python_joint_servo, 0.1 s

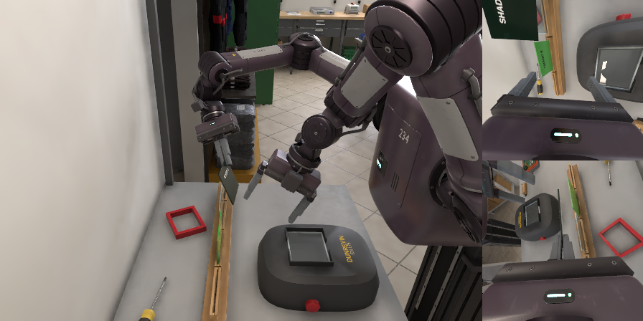R joints 113 51 -115 86 -73 58 -128, 482 -194 208, -28 64 -71, 91 -6 -41, 2. L joints 145 4 -112 129 -56 10 113, 373 -15 200, 44 -2 -90, -88 17 -43, 104. Torso joints 678. Base. Camera 438 612 666, 0 -87 -49, -100 -1 1
right.servo_j([1.976, 0.896, -2.004, 1.498, -1.275, 1.018, -2.233])
right.gripper.move(0.002)
left.servo_j([2.535, 0.067, -1.953, 2.249, -0.979, 0.183, 1.972])
left.gripper.move(0.104)
torso.move(0.678)
base.move(0.000, 0.000, 0.000)

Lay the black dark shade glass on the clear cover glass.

right.servo_j([1.900, 0.817, -1.908, 1.468, -1.256, 1.093, -2.053])
right.gripper.move(0.000)
left.servo_j([2.585, 0.051, -1.973, 2.242, -0.985, 0.096, 1.929])
base.move(0.000, 0.000, 0.001)
